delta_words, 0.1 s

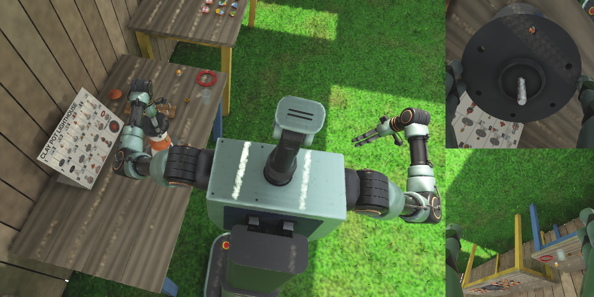R 621 1091 702, -24 92 32, -81 -1 -59, 126, tips 0 -75 146, 12 73 147, -12 74 147. L -307 1150 798, 1 100 0, 43 0 -90, 124, tips 0 73 146, 12 -69 147, -12 -68 147. Base. Camera 1444, 0 87 50, 100 0 0

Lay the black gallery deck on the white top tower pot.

R right 0 tipaway 0 close 1t500500500i500500500 L right 0 open 2t500503499i500497500m500497500 B500500500
